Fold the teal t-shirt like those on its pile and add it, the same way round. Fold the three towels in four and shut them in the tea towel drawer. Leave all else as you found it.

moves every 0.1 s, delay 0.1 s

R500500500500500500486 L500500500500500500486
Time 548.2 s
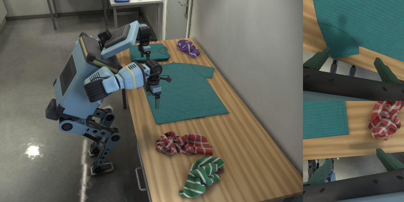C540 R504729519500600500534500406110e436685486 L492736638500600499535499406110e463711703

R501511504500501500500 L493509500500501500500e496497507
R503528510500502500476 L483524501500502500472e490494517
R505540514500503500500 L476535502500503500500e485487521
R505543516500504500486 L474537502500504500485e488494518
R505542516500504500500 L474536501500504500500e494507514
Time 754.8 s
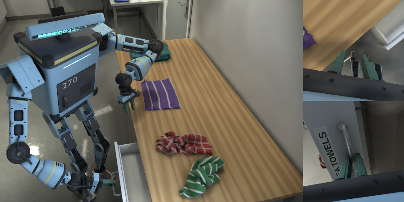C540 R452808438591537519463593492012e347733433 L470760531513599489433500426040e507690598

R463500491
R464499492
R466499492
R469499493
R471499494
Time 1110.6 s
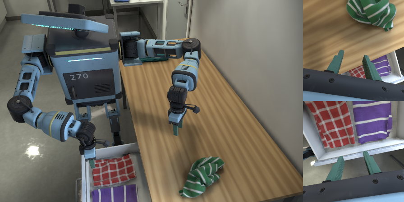C540 R429760438500600501521501402049e357689458 L536729461508600494453499412048e553659536

L528493506499510497500
L523495505500508498500
L517496504500506498500
L512497503500504499500
L506498501
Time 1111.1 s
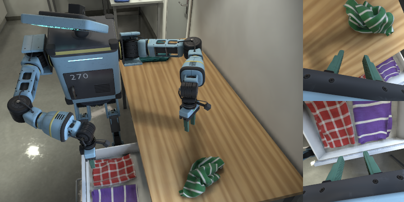C540 R429760438500600501521501402049e357689458 L549725464511599492440500420048e556660543

hold
hold
L501501500499499500500
L503503500497498500500
L505505499496496501500
L506506499496495502500
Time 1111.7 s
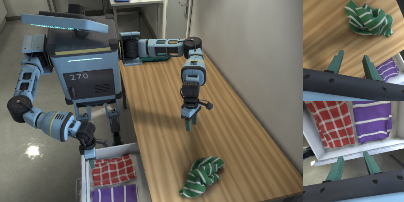C540 R429760438500600501521501402049e357689458 L551726464511599490441498420048e556661545

L508508499495493503500
L510510498493492503497
L512511498492491503500
L513512498491490503500
L513513498490489503500
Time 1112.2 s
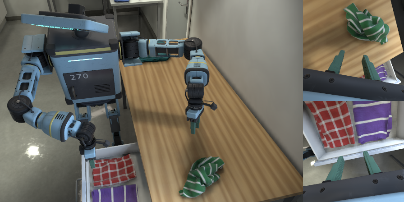C540 R429760439500600501521501402049e357689458 L556731462507598479453485413045e557664549

L514512497490489504500
L514512497490489504500
L514512498491489504496
L514513498491489503500
L514512498490489503500
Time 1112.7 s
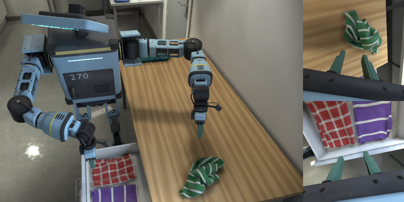C540 R429760439500600501521501402049e357689458 L564738461506593464473467410041e559668556

L514512498490489504500
L515512498490489504500
L515512498491489503500
L514512498491489503497
L514512497490489504500
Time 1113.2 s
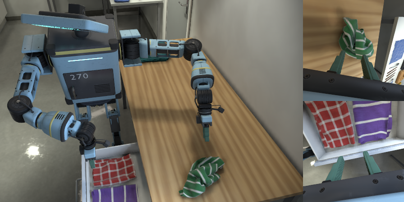C540 R429760439500600501521501402049e357689458 L571744460509586450495450414041e559671560

L515513497490489504500
L514514495491490503500
L512515493493492502500
L510516491495494502500
L508516490496496501500
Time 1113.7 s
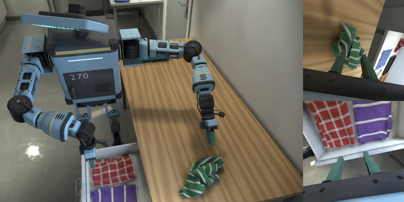C540 R429760439500600501521501402049e357689458 L578752457513578439513437423038e559673559

L506514490
L505512490499499500500
L503510492
L502507494
L502503497
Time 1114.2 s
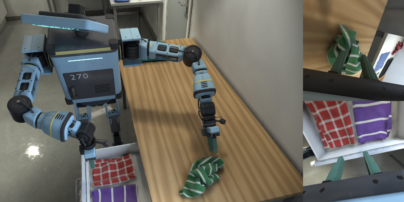C540 R429760438499600501521501402049e357689458 L581759452514576437516435425038e558676551

hold
hold
hold
L500501499500500500497
L500501498499501500500
L500501497498502500500
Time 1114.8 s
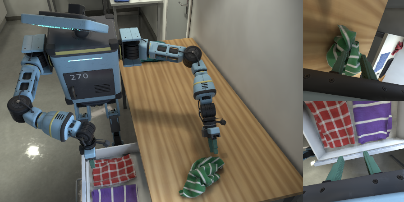C540 R429760439500600501521501402049e357689458 L581759451514576437516435425035e558676549

L501501496497503500500
L501502495496504499500
L502502494495505499500
L502503493495505499497
L502503492494506499500
